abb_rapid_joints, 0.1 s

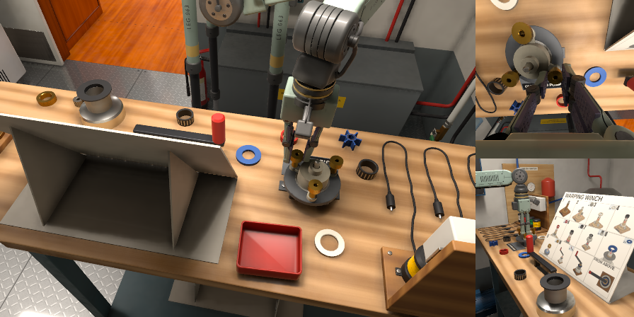R joints -85 111 81 105 68 93 -18, 632 228 93, 0 0 -100, -8 -100 0, 22. Torso joints 619. Base. Camera 1083 185 587, -63 -10 -77, -18 98 2
MoveAbsJ [-85.4,110.6,81.2,105.3,67.9,92.9,-17.6], vmax, fine, tool0;
g_MoveTo 22.3;
Set_torso [618.6];
Set_base [0.0,0.0,0.0];

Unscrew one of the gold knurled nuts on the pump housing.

MoveAbsJ [-85.5,110.6,81.3,105.3,67.5,92.4,-46.9], vmax, fine, tool0;
g_MoveTo 0.0;
Set_base [0.0,0.2,0.0];
